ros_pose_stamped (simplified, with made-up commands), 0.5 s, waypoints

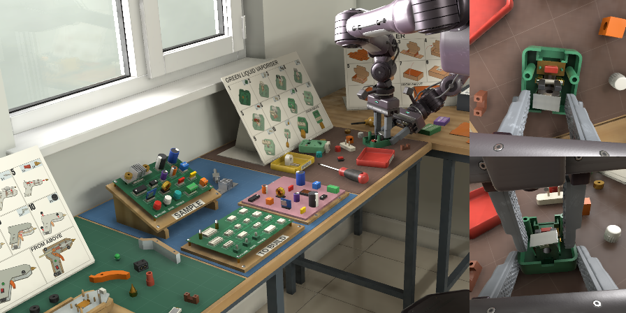R 450 -84 759, 21 87 -45, 97 -23 -1, 65. L 454 -67 780, 0 0 -100, 97 -24 0, 40. Base. Camera -827 1508 1478, 75 -56 -36, -62 -78 -6
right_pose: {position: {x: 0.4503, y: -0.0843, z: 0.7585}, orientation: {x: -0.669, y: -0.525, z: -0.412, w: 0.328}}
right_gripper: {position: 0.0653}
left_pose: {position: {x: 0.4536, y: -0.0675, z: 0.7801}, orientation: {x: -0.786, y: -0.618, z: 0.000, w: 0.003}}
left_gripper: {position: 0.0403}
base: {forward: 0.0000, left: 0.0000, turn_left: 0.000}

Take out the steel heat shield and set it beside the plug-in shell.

right_pose: {position: {x: 0.4505, y: -0.0836, z: 0.7577}, orientation: {x: -0.667, y: -0.531, z: -0.410, w: 0.323}}
right_gripper: {position: 0.0556}
left_pose: {position: {x: 0.4541, y: -0.0671, z: 0.7791}, orientation: {x: -0.789, y: -0.614, z: 0.000, w: 0.002}}
left_gripper: {position: 0.0003}
base: {forward: -0.0001, left: 0.0003, turn_left: 0.000}
